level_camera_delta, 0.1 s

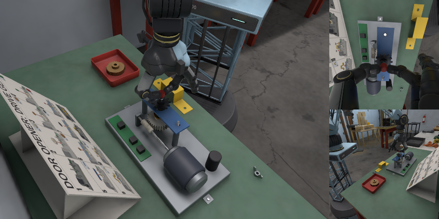R 25 499 494, 0 100 0, 79 0 61, 12, tips 0 -20 157, 30 99 175, 0 16 159, -30 98 176. Camera 676, 5 75 66, 100 -7 0

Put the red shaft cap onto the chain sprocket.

R500502500500500500488t500510495i500499500m500480489r500500499
